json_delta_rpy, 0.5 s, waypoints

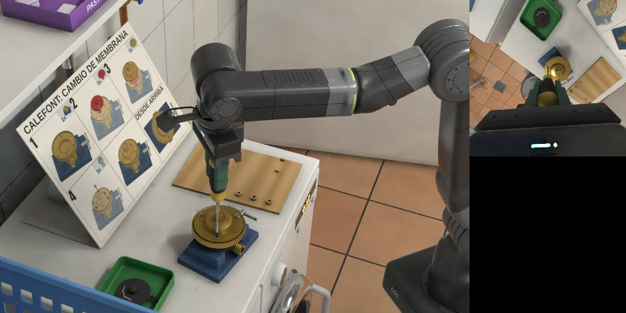R 543 -182 243, 0 0 -100, -2 -100 0, 29. Camera 923 725 1152, -31 -68 -66, -91 40 1

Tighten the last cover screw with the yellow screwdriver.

{"arm": {"position": {"x": -1.0, "y": 0.6, "z": 2.7}, "rotation": {"roll": 0.1, "pitch": 0.0, "yaw": 61.9}, "grip": 0.18}}
